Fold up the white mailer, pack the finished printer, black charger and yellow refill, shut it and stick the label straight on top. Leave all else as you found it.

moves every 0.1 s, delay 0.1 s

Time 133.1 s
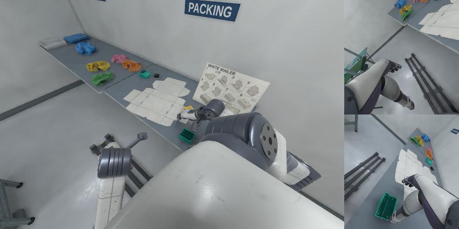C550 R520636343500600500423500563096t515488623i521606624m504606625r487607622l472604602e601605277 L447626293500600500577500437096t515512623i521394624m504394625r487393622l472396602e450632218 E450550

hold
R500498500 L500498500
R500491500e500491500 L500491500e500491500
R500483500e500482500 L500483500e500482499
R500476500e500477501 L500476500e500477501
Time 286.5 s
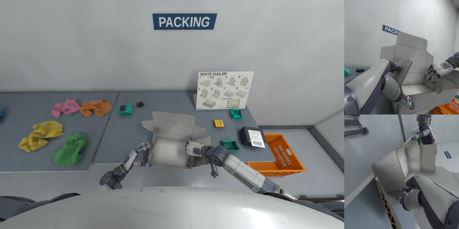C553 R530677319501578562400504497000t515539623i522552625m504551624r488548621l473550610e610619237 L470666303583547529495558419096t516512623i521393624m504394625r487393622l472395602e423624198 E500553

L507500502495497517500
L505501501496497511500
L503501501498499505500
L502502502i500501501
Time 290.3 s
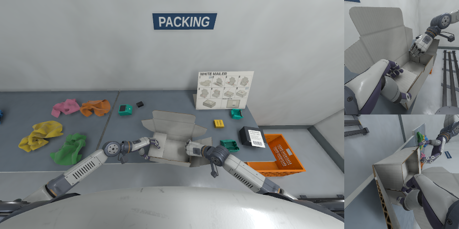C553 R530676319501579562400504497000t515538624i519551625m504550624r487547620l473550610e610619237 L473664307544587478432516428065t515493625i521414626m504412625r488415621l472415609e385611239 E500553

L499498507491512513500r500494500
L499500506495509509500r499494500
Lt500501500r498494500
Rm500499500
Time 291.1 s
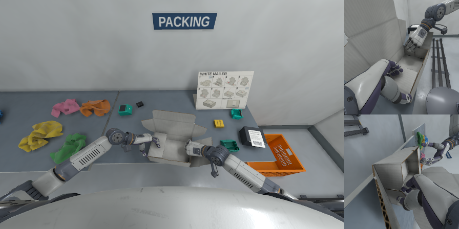C553 R530676319501579562400504497000t515539624i519551625m504551625r487547620l473550610e610619237 L472662308531590468423504436069t515495625i521411626m504411625r488409622l472409608e386611247 E500553

Lr498498500
hold
L500503503499503502500r499499500
L500503505500508504500
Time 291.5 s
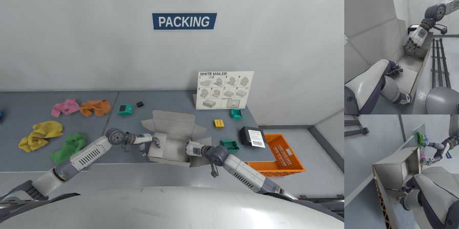C553 R530676319501579562400504497000t515539624i519551625m504551625r487547620l473550610e610619237 L472663308530590468422503437069t515495625i521411626m504411625r487409622l472409608e386611248 E500553

L500504508501511506500r499500500
L500504509501512506500
L501504509502514506500
L501504510504516505500
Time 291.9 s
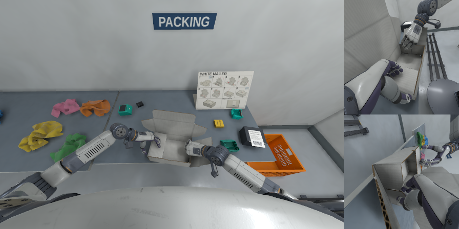C553 R530676319501579562400504497000t515539624i519551625m504551625r487547620l473550610e610619237 L472664312515593467411498454069t515495625i521411626m504411625r488412621l472409608e389612256 E500553

L501505511507517504500
L501505510508517503500
L502504509508517502500r498497501
L502504509509517502500
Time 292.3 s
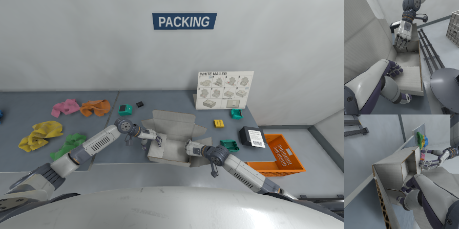C553 R530676319501579562400504497000t515539624i519551625m504551625r487547620l473550610e610619237 L472665316505597477403499476069t515495625i521411626m504411625r487410622l472409608e392612263 E500553

L502504508510517501500
L501504507511516499500r499498500
L501504507512515498500
L502504507512514497500r501501499
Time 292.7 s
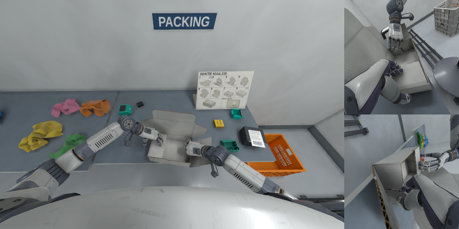C553 R530676319501579562400504497000t515539624i519551625m504551625r487547620l473550610e610619237 L472666319502600491400502496069t515495625i521411626m504412625r486408622l472409608e393612265 E500553

L502504506513514496500m500499501
L502504506513513495500r501502500
Rt505524490r502494497 L501503504510510496500
hold
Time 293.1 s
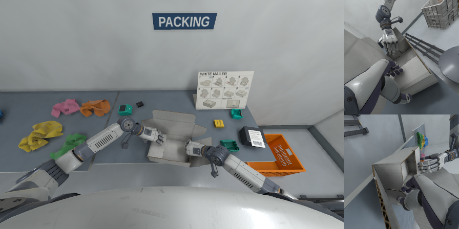C553 R530676319501579562400504497000t515538624i519551625m504551625r488547620l473550610e610619237 L473667322509599508401507515069t515495625i521411626m504411626r487410622l472409608e393612264 E500553

hold
L501502501m500501500r500501500l501502501
R500502500t504522491i500482491r500495496 L502505502503501500500t500496500i500504500m500505500r500505500l500508501
R500503500 L502509503507501499500l500507501
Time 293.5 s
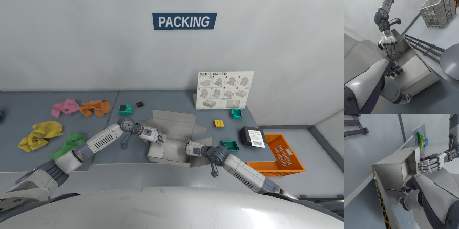C553 R530676319501579562400504497000t515538624i520551625m504551625r488547620l473550610e610619237 L474667322509599510402507516068t515495625i522411626m504412626r487412622l473412609e393612264 E500553

R500504500t504520492i500483492 L502511504509500500500t500496500i499504500m500505500r500505500
Ri499484492r501496498 L502511505509500501500t500496500i499505500m500505500r500505500l500503499
R500504501 L502511505510500500500t500496500m500505500r500505500l500503500
Ri499485493m501499500 L501511505510500500500t500496500i500505500m500505500r500505500l500504500
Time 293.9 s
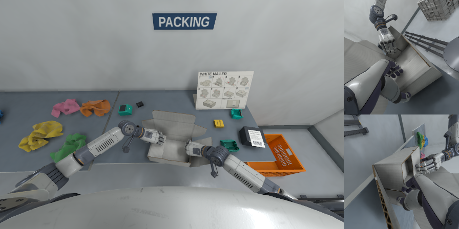C553 R530676320501578562400504497000t516538624i524551625m504550625r488547619l473550610e610619237 L475671324509597523402506517058t515490625i521415625m504418626r487419622l472419609e393614261 E500553

Ri496488495 L500511506510499500500t500496500i500505500m500506500r500505500l500505500
L500510506510499500500t500496500i500499500m500500499r500505500
Rt502520492i495489495m500496497 L499510505511499500500t500496500i500499500r500505500l500504500
Ri496487494 L499510505511499500500t500496500i500498500m500498500r500505500l500505500
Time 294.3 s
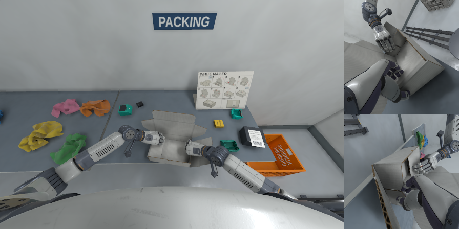C553 R530676320501578562400504497000t516538624i523551625m504550625r488547619l473550610e610619237 L475675327509592537401503517052t515485625i521416625m504420625r487425622l472424609e393615257 E500553

Ri497486493 L498510505511499500500t500496500r500506500l500505500
L497510505512499500500t500495500r500506500l500505500
Rt504519493i500484492m500497498 L497509505511500500500r500506500l500505500
L497508505510500500500t500495500i500501500r500506500l500505500
